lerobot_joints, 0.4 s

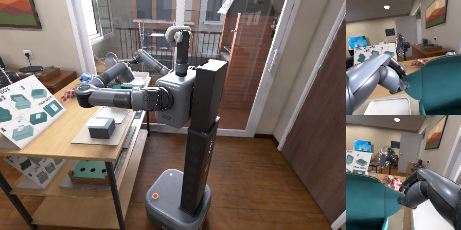R joints 51 42 -5 65 84 -66 -6, 756 -273 197, 12 62 -78, 91 25 33, 13, tips 17 32 124, 25 61 125, 6 62 124, -14 58 121. L joints 78 47 -62 112 -154 93 -61, 607 10 193, 57 -25 -79, -73 -60 -33, 11, tips 17 -32 123, 24 -58 125, 6 -60 125, -14 -60 121. Torso joints 579. Base. Camera -350 801 679, 41 -75 -52, -87 -50 4
{"right_j1.pos": 51.1, "right_j2.pos": 42.0, "right_j3.pos": -5.0, "right_j4.pos": 64.9, "right_j5.pos": 83.6, "right_j6.pos": -66.4, "right_j7.pos": -5.9, "right_grip.pos": 14, "right_thumb_x.pos": 16.9, "right_thumb_y.pos": 31.7, "right_thumb_z.pos": 123.5, "right_index_x.pos": 24.7, "right_index_y.pos": 60.6, "right_index_z.pos": 124.7, "right_middle_x.pos": 5.6, "right_middle_y.pos": 62.4, "right_middle_z.pos": 124.3, "right_ring_x.pos": -13.6, "right_ring_y.pos": 58.4, "right_ring_z.pos": 121.4, "left_j1.pos": 78.0, "left_j2.pos": 47.4, "left_j3.pos": -62.1, "left_j4.pos": 112.2, "left_j5.pos": -153.6, "left_j6.pos": 93.2, "left_j7.pos": -61.1, "left_grip.pos": 11, "left_thumb_x.pos": 17.2, "left_thumb_y.pos": -31.8, "left_thumb_z.pos": 123.5, "left_index_x.pos": 24.5, "left_index_y.pos": -57.9, "left_index_z.pos": 125.1, "left_middle_x.pos": 5.6, "left_middle_y.pos": -60.1, "left_middle_z.pos": 124.6, "left_ring_x.pos": -13.7, "left_ring_y.pos": -60.1, "left_ring_z.pos": 121.2, "t1.pos": 579.3, "forward.pos": 0.0, "left.pos": 0.0, "turn_left.pos": 0.0}

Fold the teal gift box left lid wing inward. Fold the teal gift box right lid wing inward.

{"right_j1.pos": 47.8, "right_j2.pos": 41.3, "right_j3.pos": -5.3, "right_j4.pos": 69.0, "right_j5.pos": 82.8, "right_j6.pos": -64.7, "right_j7.pos": -4.4, "right_grip.pos": 0, "right_thumb_x.pos": 16.9, "right_thumb_y.pos": 38.1, "right_thumb_z.pos": 123.5, "right_index_x.pos": 23.4, "right_index_y.pos": 52.0, "right_index_z.pos": 124.8, "right_middle_x.pos": 5.6, "right_middle_y.pos": 55.3, "right_middle_z.pos": 124.3, "right_ring_x.pos": -12.5, "right_ring_y.pos": 51.4, "right_ring_z.pos": 121.4, "left_j1.pos": 80.2, "left_j2.pos": 45.3, "left_j3.pos": -66.5, "left_j4.pos": 109.5, "left_j5.pos": -153.8, "left_j6.pos": 91.8, "left_j7.pos": -58.0, "left_grip.pos": 0, "left_thumb_x.pos": 17.3, "left_thumb_y.pos": -38.3, "left_thumb_z.pos": 123.5, "left_index_x.pos": 24.3, "left_index_y.pos": -55.1, "left_index_z.pos": 124.2, "left_middle_x.pos": 5.6, "left_middle_y.pos": -52.0, "left_middle_z.pos": 124.7, "left_ring_x.pos": -13.1, "left_ring_y.pos": -52.6, "left_ring_z.pos": 121.2, "t1.pos": 582.1, "forward.pos": -0.2, "left.pos": 0.0, "turn_left.pos": 0.0}
